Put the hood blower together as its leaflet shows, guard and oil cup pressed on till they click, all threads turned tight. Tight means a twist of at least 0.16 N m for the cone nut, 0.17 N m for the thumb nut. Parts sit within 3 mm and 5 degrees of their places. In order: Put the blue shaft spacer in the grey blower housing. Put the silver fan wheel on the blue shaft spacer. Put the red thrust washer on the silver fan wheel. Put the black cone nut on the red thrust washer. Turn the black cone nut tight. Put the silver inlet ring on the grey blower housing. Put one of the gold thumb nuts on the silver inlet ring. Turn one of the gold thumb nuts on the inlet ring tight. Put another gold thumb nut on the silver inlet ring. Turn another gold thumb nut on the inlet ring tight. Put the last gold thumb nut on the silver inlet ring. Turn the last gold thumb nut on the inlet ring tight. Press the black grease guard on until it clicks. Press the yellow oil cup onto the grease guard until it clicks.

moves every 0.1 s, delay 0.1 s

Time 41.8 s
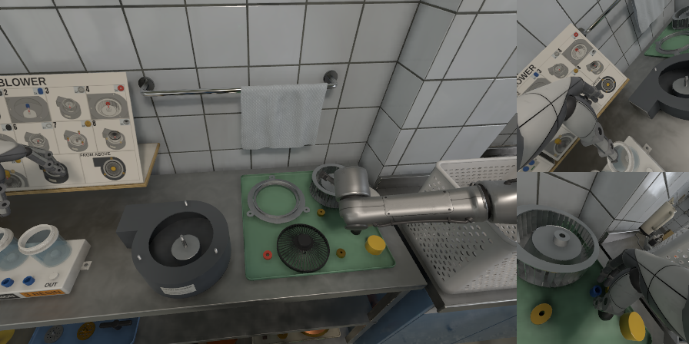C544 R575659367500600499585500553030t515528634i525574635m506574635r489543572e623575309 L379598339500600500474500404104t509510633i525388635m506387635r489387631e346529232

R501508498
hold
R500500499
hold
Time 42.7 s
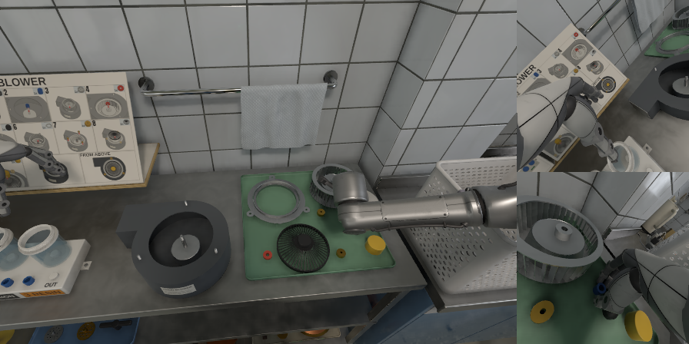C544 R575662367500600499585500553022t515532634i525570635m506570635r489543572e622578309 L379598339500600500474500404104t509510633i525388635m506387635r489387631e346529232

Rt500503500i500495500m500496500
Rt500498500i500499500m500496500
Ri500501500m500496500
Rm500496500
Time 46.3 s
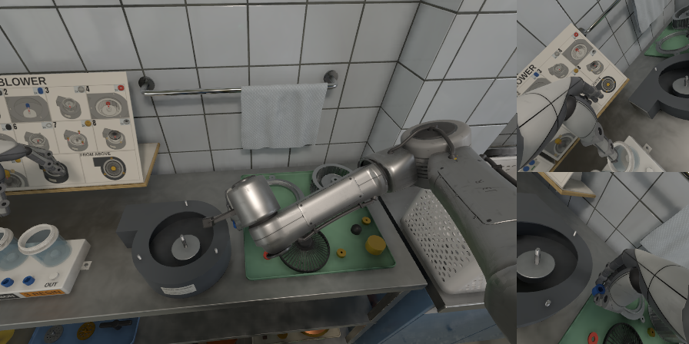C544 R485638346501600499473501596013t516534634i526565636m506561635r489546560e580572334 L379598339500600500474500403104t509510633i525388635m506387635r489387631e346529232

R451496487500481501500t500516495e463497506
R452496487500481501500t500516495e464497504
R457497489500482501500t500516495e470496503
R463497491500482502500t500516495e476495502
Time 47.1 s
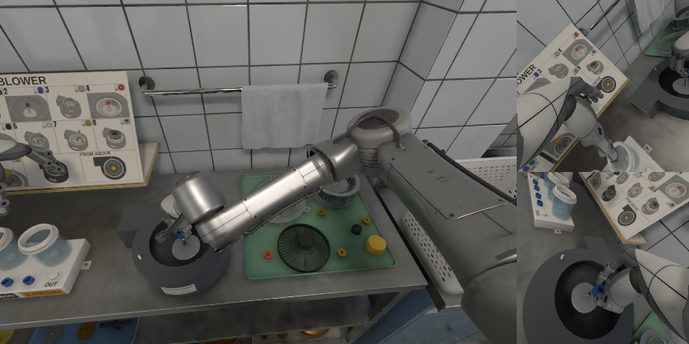C544 R449636337501600499426501567013t516534634i526565636m507561635r489546560e555567338 L379598339500600500474500404104t509510633i525388635m506387635r489387631e347529232

Rt500516495
Rt500516495
Rt500516495
Rt500516495
Rt500516495
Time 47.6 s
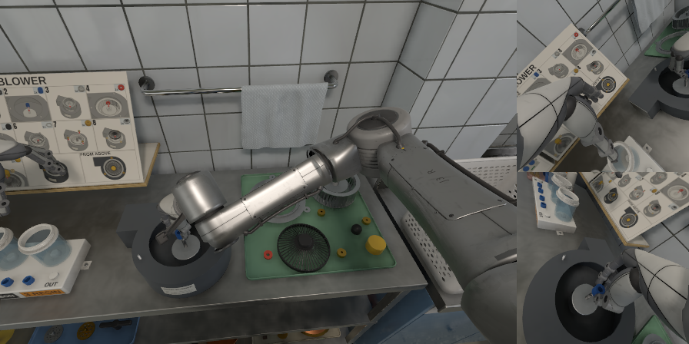C544 R449636338500600499425500567013t516534634i526565636m507561635r489546560e555568338 L379598339500600500474500404104t509510633i525388635m506387635r489387631e346529232

R502499500t500516495
Rt500516495
Rt500516495
Rt500516495
Rt500516495
Rt500516495
R500500502t500516495
R498501504t500516495
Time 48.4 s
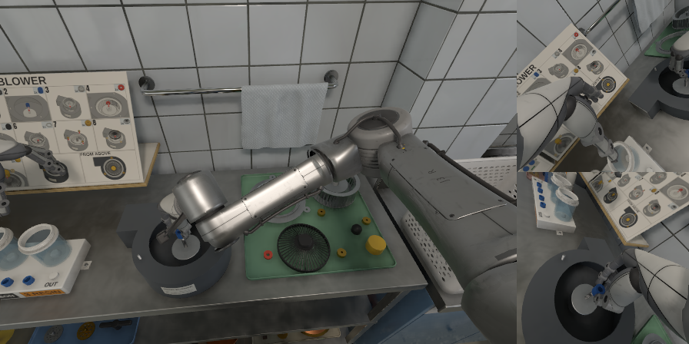C544 R449636338500600499425500567013t516534634i526565636m507561635r489546560e555568338 L379598339500600500474500404104t509510633i525388635m506387635r489387631e346529232

R499503503t500516495
R500504500t500516495
R501505499t500516495
R501505499t500516495
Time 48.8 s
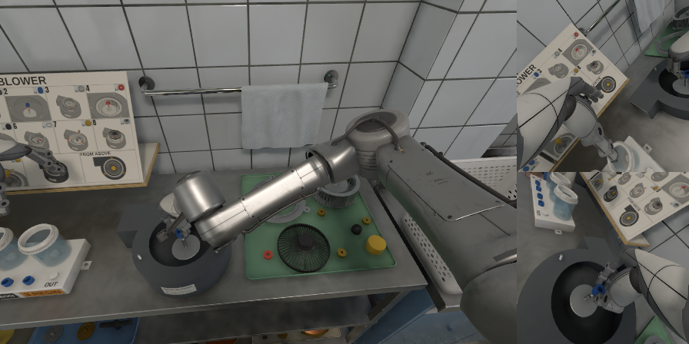C544 R448638339500600499425500567013t516534634i526565636m507561635r489546560e554569338 L379598339500600500474500404104t509510633i525388635m506387635r489387631e346529232

R501505499t500516495
R501506499t500516495
R501507499t500516495
R501508499t500516495i499492497
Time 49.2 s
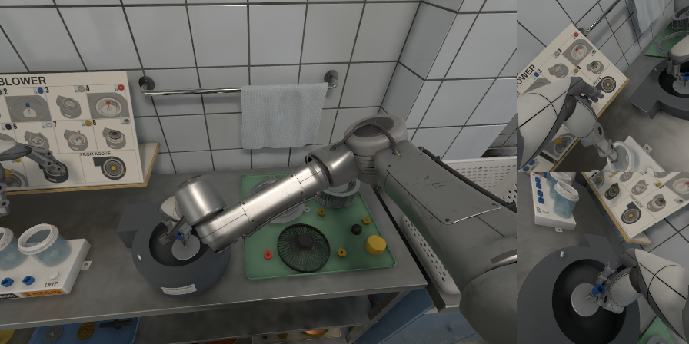C544 R448641339500600499425500567013t516534634i526565636m507561635r489546560e554571337 L379598339500600500474500404104t509510633i525388635m506387635r489387631e346529232

R502508499t500516495
R502507499t500516495
R501507499t499514496i499494498m499493497
R501508499t499511497i499495498m499495497
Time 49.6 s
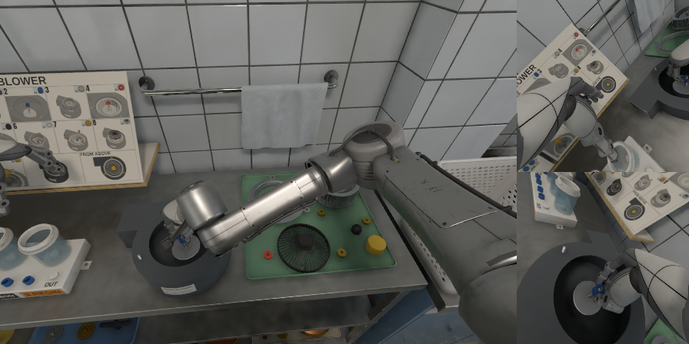C544 R449645339500600499425500567013t516534634i526565635m507561635r489546560e554574337 L379598339500600500474500404104t509510633i525388635m506387635r489387631e346529232

R501511499t499511497e497506498
R501515499t499511497
R501514499t499511497
R501510499t499511497m500495498
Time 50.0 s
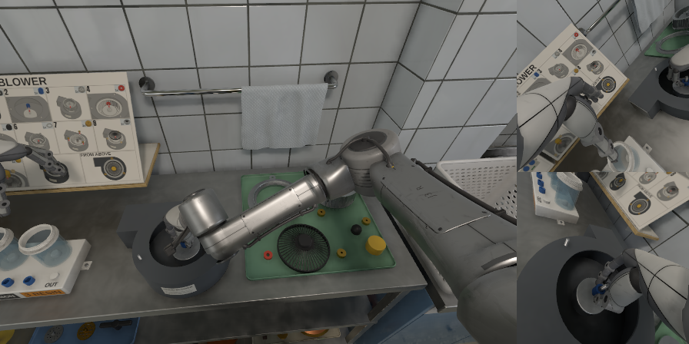C544 R449651339500600499425501567013t516533634i526565635m506561635r489546560e554578336 L379598339500600500474500404104t509510633i525388635m506387635r489387631e346529232

R501505499t499511497
R501502499t499511497
Rt499511497
Rt499512497m500494498
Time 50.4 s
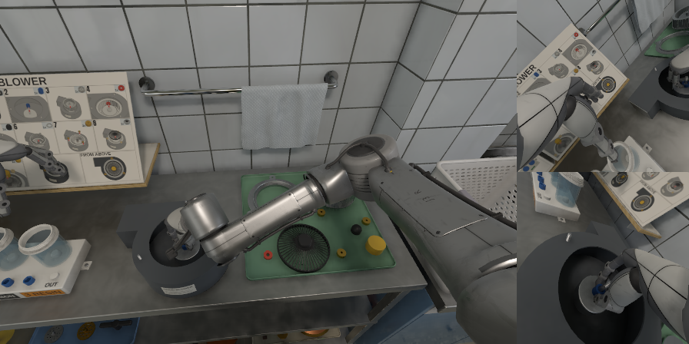C544 R449653339500600500425500567013t516533634i526565635m506561635r489546560e554580335 L379598339500600500474500404104t509510633i525388635m506387635r489387631e346529232

Rt499514496i498494499
R501500499t500516495i498493498m500493497
Rt500513496i499494498m500494497
Rt500504499i500498499m500498499
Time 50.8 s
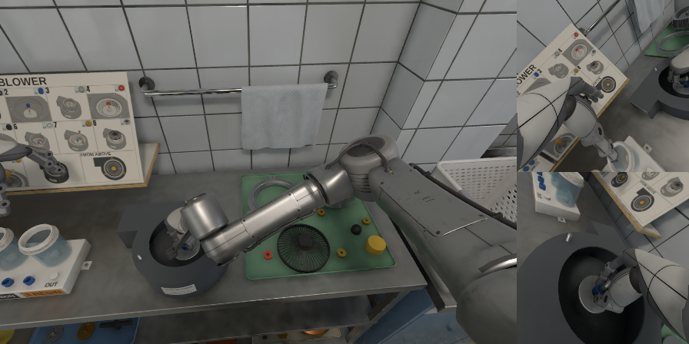C544 R448653339500600500425500567013t516533634i526565635m507561635r489546560e554580335 L379598339500600500474500404104t509510633i525388635m506387635r489387631e346529232

R501499499500499500500t500499500i500501500m500501500
Ri500501500
Rt500499500i500501500m500501500
Ri500501500m500501500
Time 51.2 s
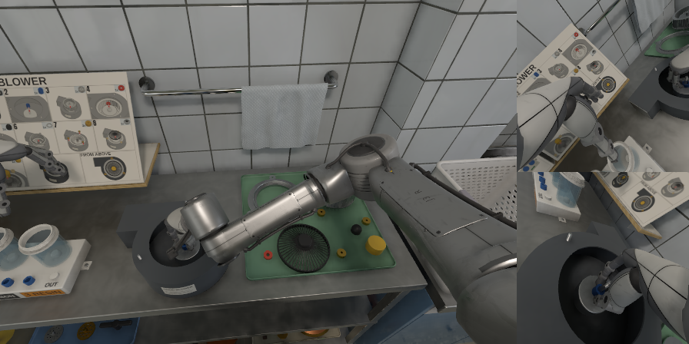C544 R449653339500600500425500566016t515531634i526566635m507562635r489546560e554580335 L379598339500600500474500404104t509510633i525388635m506387635r489387631e346529232

Rt500497500i500503500m500503500
Rt499494500i500507500m500510500r500499503
Rt499495500m500511500r500499506
Rt500498500m500508500r500499506
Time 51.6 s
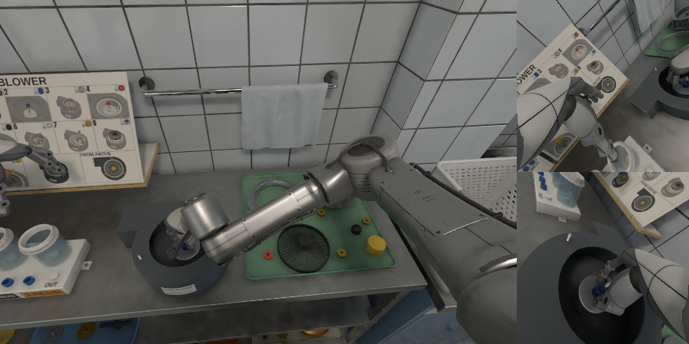C544 R449653339500600499425500566027t515527634i526571635m507569635r489546562e554580335 L379598339500600500474500404104t509510633i525388635m506387635r489387631e346529232

Rt500501500m500503500r500499506
R501495499500502500500t500499500i499503500m500503500r500499505
R501488499500506500500t500498500i499504500m500503500r500499504
R501479499500511500500
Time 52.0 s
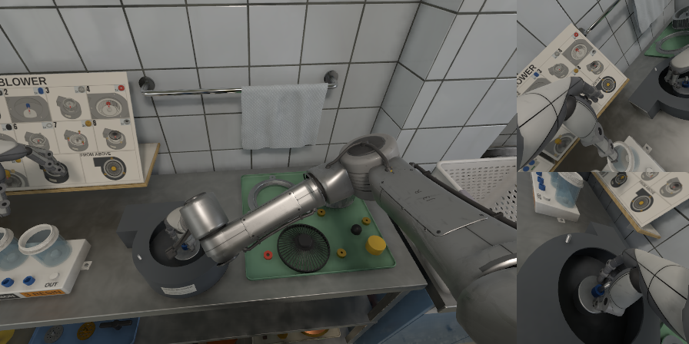C544 R449653339500600499426500567031t515526634i526574635m507575635r489544569e554580335 L379598339500600500474500404104t509510633i525388635m506387635r489387631e346529232

R501470499500514500500r500499501e490487503
R509469504500516500500e498485504
R525476512500517499500e512487504
R538486518500517499500e523493502
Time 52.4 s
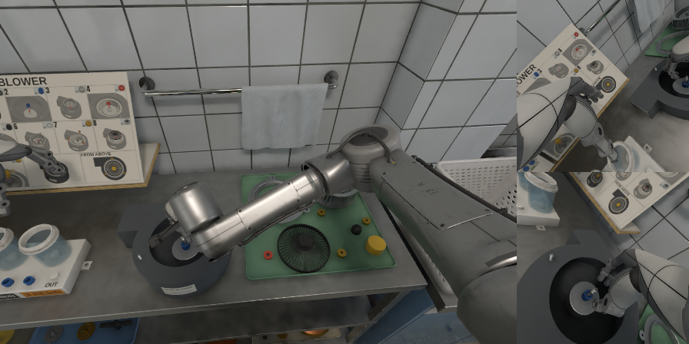C544 R450642340499600499440500580036t514525634i525577635m507577635r489543571e553575337 L379598339500600500474500404104t509510633i525388635m506387635r489387631e347529232

R545493521501516500500e531496500
R547498522500516500500e533499498
R547500522500517499500e532500497
R546500522500517499500e530499496
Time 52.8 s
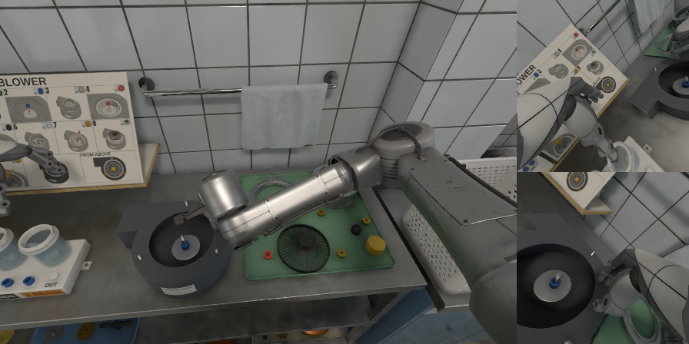C544 R470638350499600499465500594036t514525634i525577635m507577635r489543571e566574336 L379598339500600500474500404104t509510633i525388635m506387635r489387631e346529232

R547501523500517499500e530499495
R547502523500516499500e530498494
R546502522500516499500e528499493
R546502522500517499500e526498493
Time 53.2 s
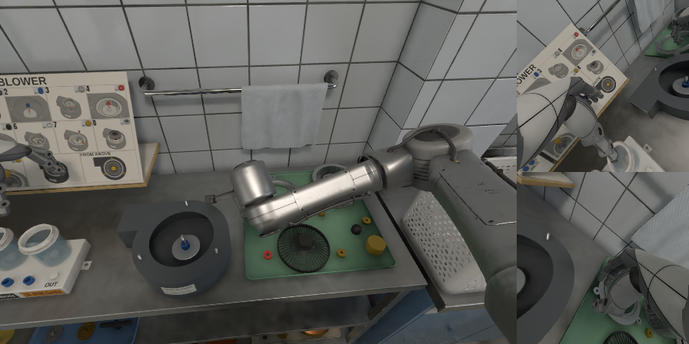C544 R490639360500600499489501599036t514525634i525577635m507577635r489543571e580573334 L379598339500600500474501404104t509510633i525388635m506387635r489387631e346529232

R546502521501517499500e526499492
R546502521501516499500e525499491
R546502522500516500500e523497491
R547502522500517500500e522497491
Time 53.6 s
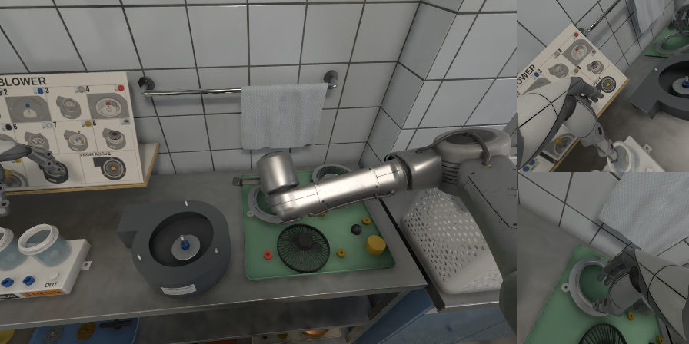C544 R508640369500600500511500599036t514525634i525577635m507577635r489543571e592572330 L379598339500600501474501404104t509510633i525388635m506387635r489387631e346529232

R546502522500517499500e519497492
R546502522500516499500e517498492
R546502522501516499500e516498492
R546502521501516500500e513498493
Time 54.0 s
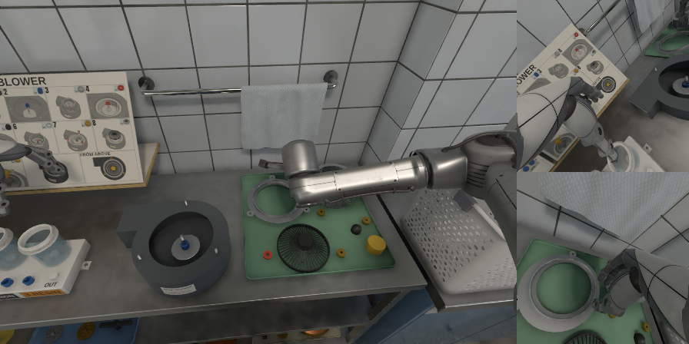C544 R530641380500600499539501592036t514525634i525577635m507577635r489543571e602571326 L379598339500600500474500404104t509510633i525388635m506387635r489387631e346529232

R546502522500516500500e511498494
R546502522500517499500e510498494
R546501522501517499500e507498496
R542501520501516499500
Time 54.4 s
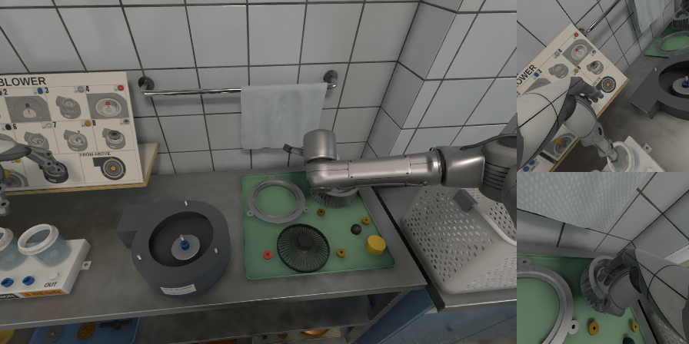C544 R550642390500600499561501579036t514525634i525577635m507577635r489543571e607570322 L379598339500600501474500404104t509510633i525388635m506387635r489387631e346529232

R535502516500516500500
R527501512500515500500
R519500508501512499500
R511499505501508499500
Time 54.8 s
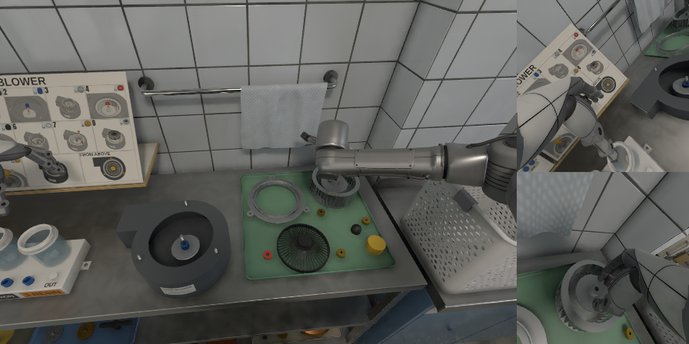C544 R564643397499600499577501563036t514525634i525577635m507577635r489543571e609570321 L379598339500600500474500403104t509510633i525388635m506387635r489387631e346528232

R505499502
hold
hold
R500503499
R500508499
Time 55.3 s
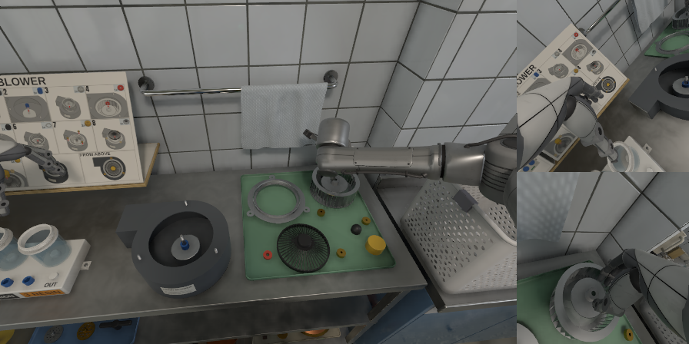C544 R566643398500600499580500559036t514525634i525577635m507577635r489543571e608570322 L379598339500600500474500404104t509510633i525388635m506387635r489387631e346528232

R501514499
R501516499
R501514499
R501510499e495504502
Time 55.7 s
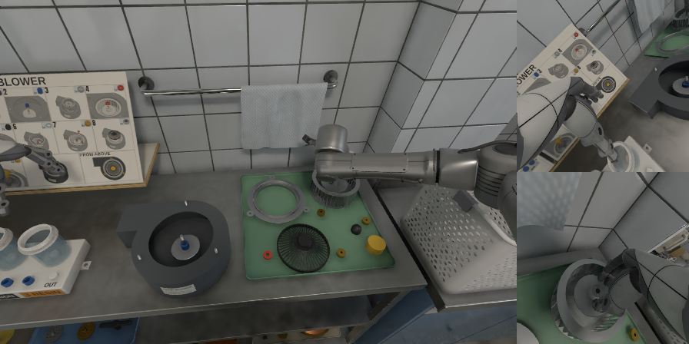C544 R566649398500600499580500559036t514525634i525577635m507577635r489543571e607574322 L379598339500600500474500403104t509510633i525388635m506387635r489387631e346528232

R500505499
hold
hold
Rt500502500i500499500m500499500
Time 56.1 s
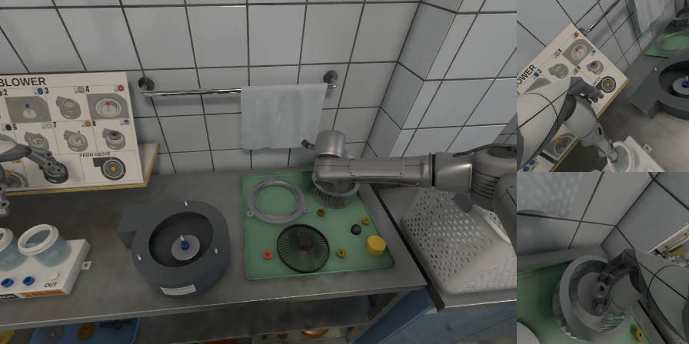C544 R566652398500600499580500560036t514525634i525577635m507577635r489543571e606575322 L379598339500600500474500404104t509510633i525388635m506387635r489387631e346529232

Rt501505500i500496500m500496500
hold
R501499499t501504500i500496500m500496500
Rt501504500i500496500m500496500
Ri500496500m500496500
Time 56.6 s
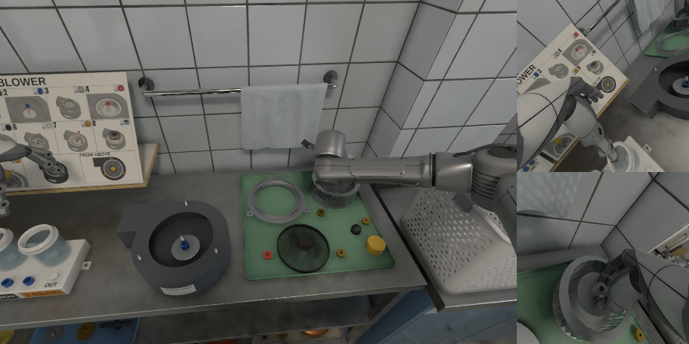C544 R566652398500600500580500559026t515530634i525573635m507572635r489543571e606575322 L379598339500600500474500404104t509510633i525388635m506387635r489387631e346529232

Rt501503500i500496500m500496500
Rt500499500i500501500m500495500
Rt500502499i500498499m500499499
Rt501511497i499494498m500497498r500500498
Rt501515496i499492498m500495497r500500497
Rt501514497i499493499r500500497
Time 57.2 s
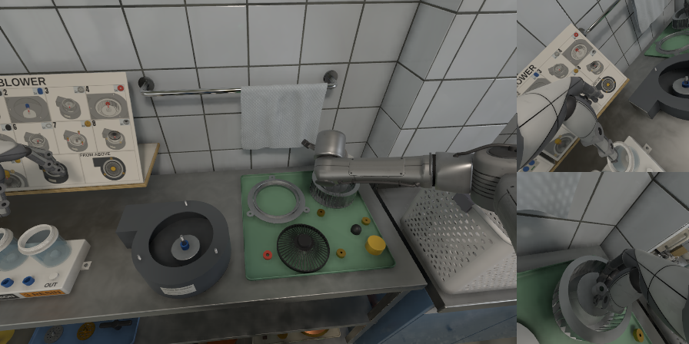C544 R566652398500600499580500559021t516532634i525570635m507569635r489543570e606575322 L379598339500600500474500404104t509510633i525388635m506387635r489387631e346529232

Rt501513497r500500497
Rt501512496r500500497
Rt501512496i499493498r500500497
Rt501512496r500501497
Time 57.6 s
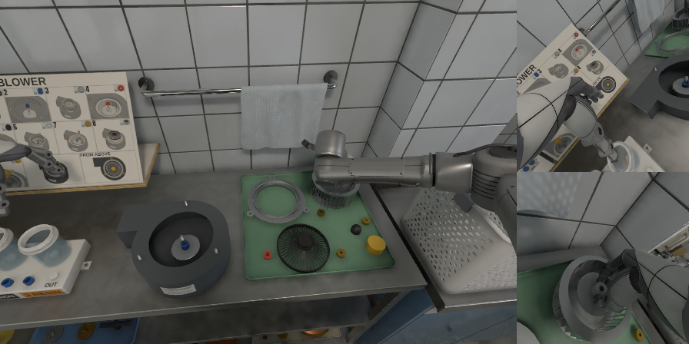C544 R566652398500600500580500560020t516533634i526570636m507569635r489543566e606575322 L379598339500600500474500404104t509510633i525388635m506387635r489387631e346529232

Rt501512497r500501497
R501498499t501513496r500501497
R501493499500496500500t501513496m500494498
R500486499500491500500t501514496r500501498
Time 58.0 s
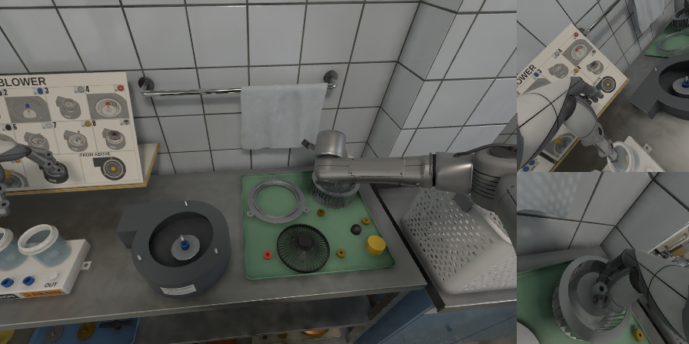C544 R566652398500600499580500560021t516533634i526570635m507569635r489544562e607575322 L379598339500600500474500404104t509510633i525388635m506387635r489387631e346529232

R493479495500486500500t501515496i499492498m499493498
R484474490500484501500t501517495i499491497r500502499
R470478483500483501500t501518495i498490497m499492497
R458483478500482500500t501518495i498489497m500491497e497491504
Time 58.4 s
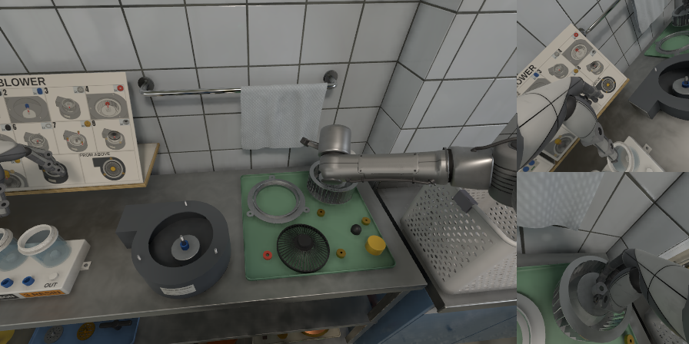C544 R561643395500600500566500575020t516533634i526570635m506568635r489546560e611570320 L379598339500600500474500404104t509510633i525388635m506387635r489387631e346528231

R453486475500482500500t501518494e492493507
R453487475500483500500t501518494e489497508
R453487475499483501500t501519494e486499509
R453486474499482501500t501518494e486498509
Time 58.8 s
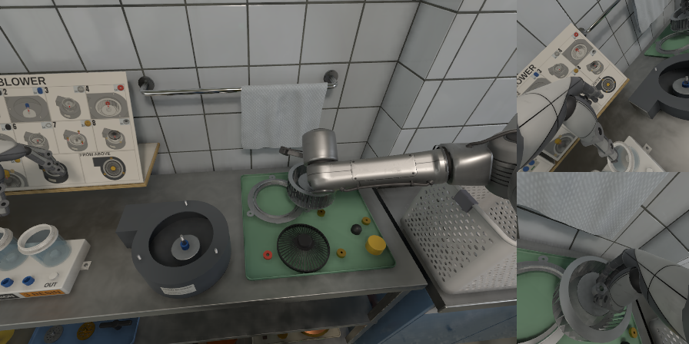C544 R540638385501600500543500590019t516533634i526570635m506568635r489547560e609567322 L379598339500600500474500404104t509510633i525388635m506387635r489387631e346528232

R453486474500482501500t501518494m500491496e484497510
R454487475500482500500t501518494e482496511
R454487475499483500500t501518494e479496512
R454486475499483501500t501518494e477496512
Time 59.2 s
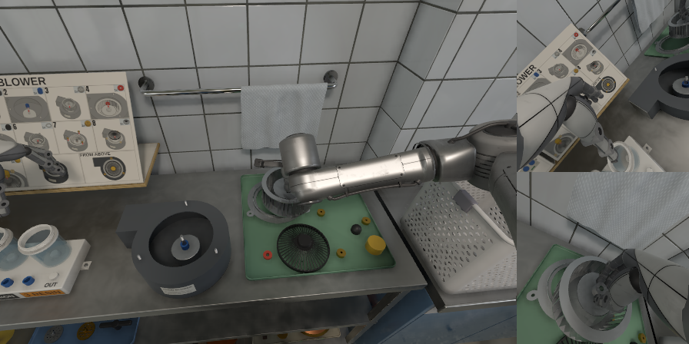C544 R519632374501600500517500599019t516533634i526570635m506568635r489547560e602566326 L379598339500600500474500404104t509510633i525388635m506387635r489387631e346528232

R454486475500482501500t501518494e477497511
R454486475500482501500t501518494e474498511
R454488474499482501500t501518494e472497511
R453489475500483501500t501518494e470497511
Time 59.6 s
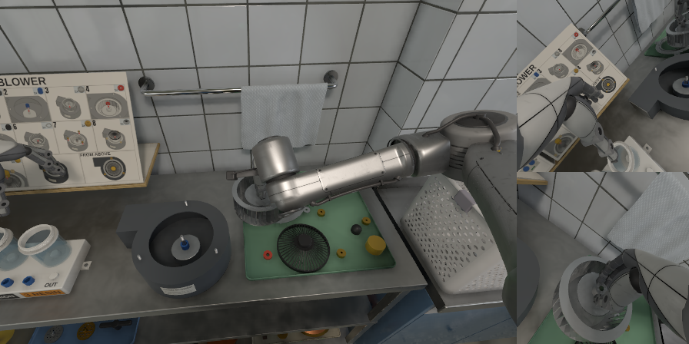C544 R498627363500600500490500600019t516533634i526570635m506568635r489547560e592565332 L379598339500600500474500404104t509510633i525388635m506387635r489387631e346529232

R453489475500483501500t501518494e468497510
R454489474500482500500t501518494e467496509
R454491474500482501500t501518494e467496508
R453493474500483501500t501518494
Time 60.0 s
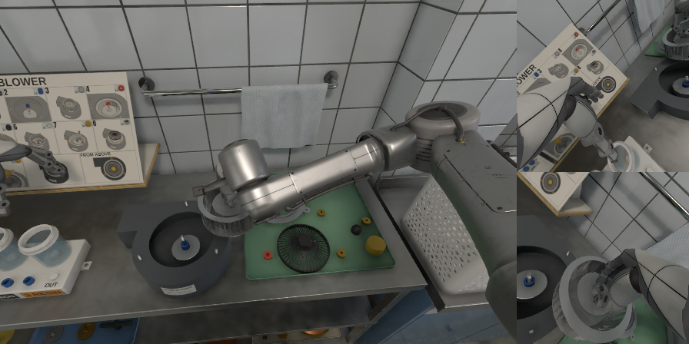C544 R477624353501600500464500593019t516533634i526570635m506568635r489547560e578563336 L379598339500600500474500404104t509510633i525388635m506387635r489387631e346529232

R454495475500483501500t500518494
R456497476499482501500t500518494
R463499479499482501500t500518494e471500501
R471500483500483501500t500518494e480497501
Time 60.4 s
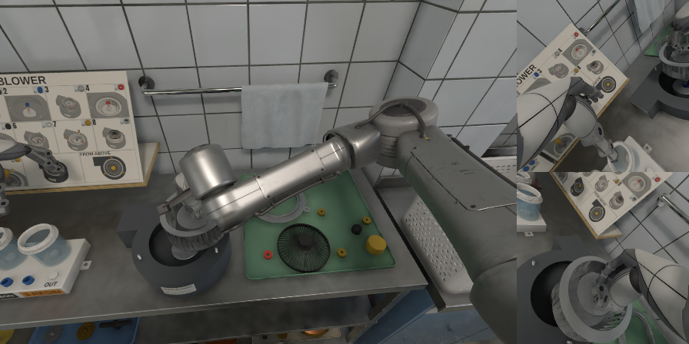C544 R457622342501600499440501580019t516533634i526570635m506568635r489547560e562563339 L379598339500600500474500404104t509510633i525388635m506387635r489387631e347528232

R481502488500486501500t500518494
R489503493500489501500t500518494
R495501497500494501500t500518494
R500500499500498501500t500518494
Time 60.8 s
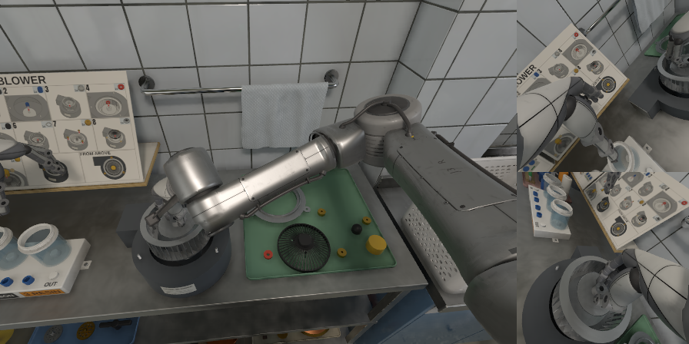C544 R449624338501600500426501567019t516533634i526570635m506568635r489547560e556562339 L379598339500600500474500404104t509510633i525388635m506387635r489387631e347528232

Rt500518494
Rt500518494
Rt500518494
R501500499t500518494
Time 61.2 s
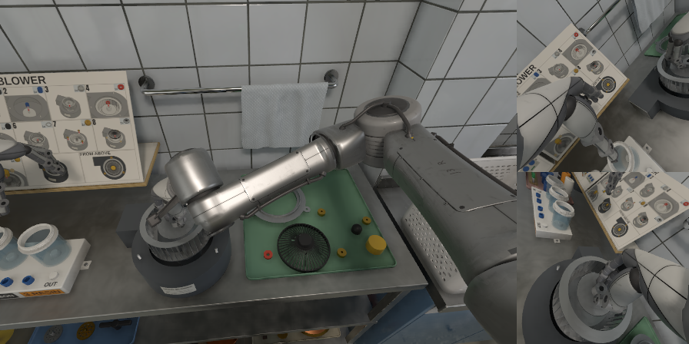C544 R449624338500600500425500567019t516533634i526570635m506568635r489547560e556562339 L379598339500600500474500404104t509510633i525388635m506387635r489387631e347528232

R501504500t500518494
R501508499t500518494
R501509499t500518494
R501508499t500518494
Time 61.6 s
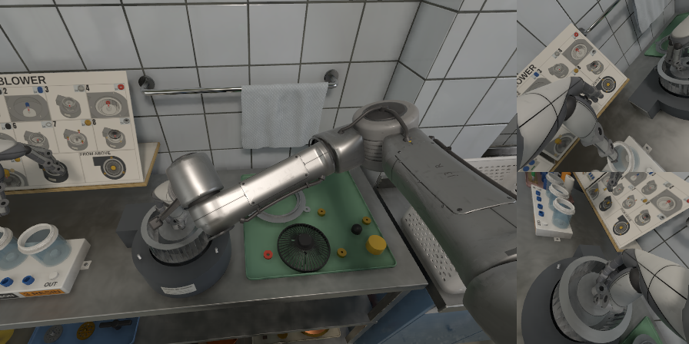C544 R449627338500600499425501567019t516533634i526570635m506568635r489547560e556564339 L379598339500600500474500403104t509510633i525388635m506387635r489387631e347528232

R501506499t500518494
R501504499t500518494
R501505499t500518494
R501508498t500518494
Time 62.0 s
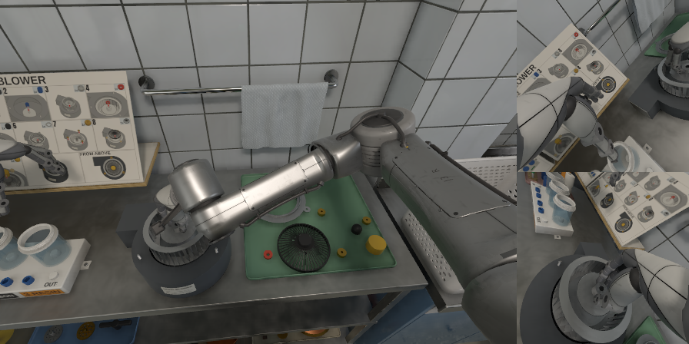C544 R449630339500600499426500567019t516533634i526570635m506568635r489547560e556567338 L379598339500600500474500404104t509510633i525388635m506387635r489387631e347528232

R501511498t500518494
R502512499t500518494e498508498
R502511499t500518494e499507498
R501509499t500518494e499507498
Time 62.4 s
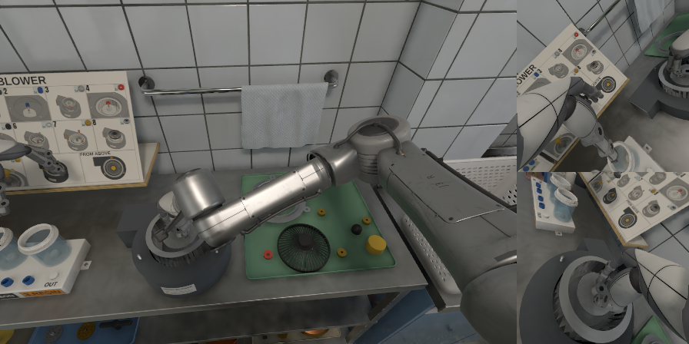C544 R449636338500600500426500567019t516533634i526570635m506568635r489547560e555571337 L379598339500600500474500404104t509510633i525388635m506387635r489387631e347529232

R501507499t500518494e499505499
R501505499t499518494
R501504499t499518494
R501505499t499518494
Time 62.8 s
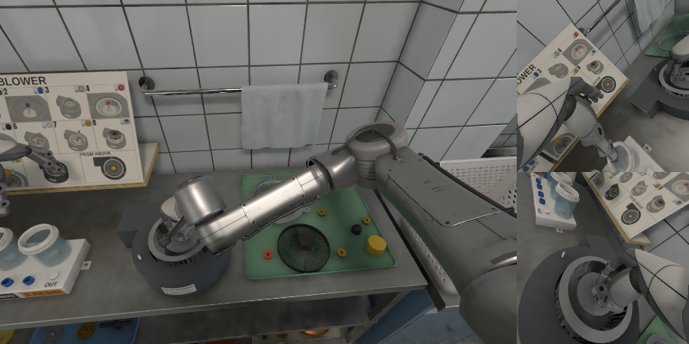C544 R449640338500600500426500567019t516533634i526570635m506568635r489547560e555574337 L379598339500600500474500404104t509510633i525388635m506387635r489387631e346529232

R501507499t499518494
R501507499t499518494
R501505499t499518494
R501505499t499518494
